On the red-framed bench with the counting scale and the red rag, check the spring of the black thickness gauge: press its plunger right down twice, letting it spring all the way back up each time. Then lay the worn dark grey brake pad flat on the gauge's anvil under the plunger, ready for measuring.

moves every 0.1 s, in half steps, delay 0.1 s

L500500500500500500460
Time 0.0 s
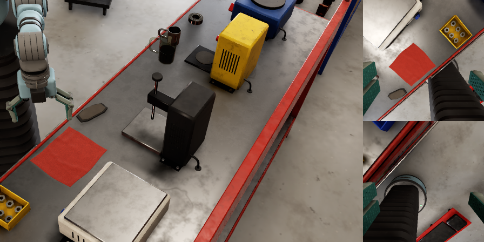C547 R335758416500600500404500474120e320718472 L437718444500600500404500474120e422671501

L510506497498496496460
L528516493497488490460
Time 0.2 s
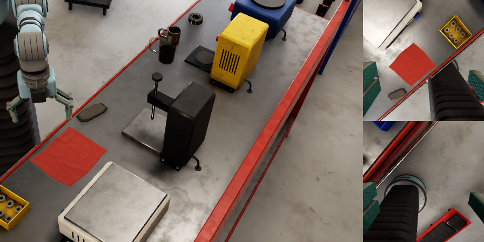C547 R335758416500600500404500473120e320718472 L438719444500600500404500473114e422672501

L547526488496482484460e510558484
L560534486495478480460e511570481
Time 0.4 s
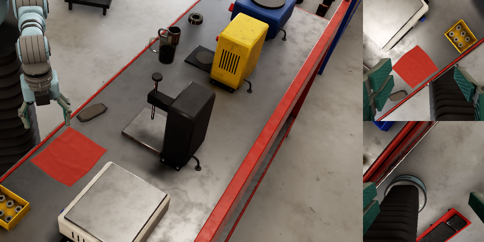C547 R335758416500600500404500473120e320718472 L441721443505600499405504468077e422673501

L568538489495474476460e512560492
L568536493494472474460e511562495
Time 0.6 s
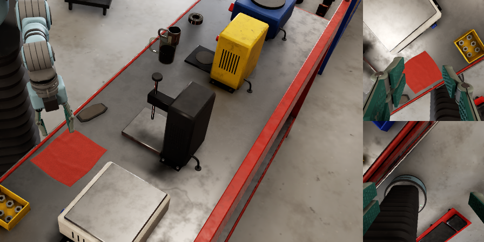C547 R335758416500600500404500473120e320718472 L448725442512599498409511460046e424680499

L565534501492472475464
L561532506492472475500
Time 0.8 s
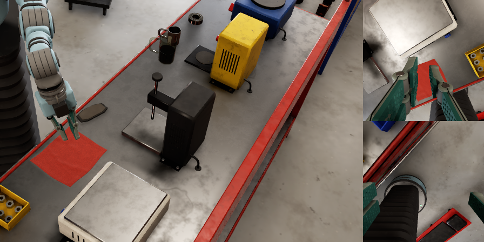C547 R335758416500600500404500473120e320718472 L456729441521598498415518450010e425687498

L561530510491472473500
L558526514492474475500
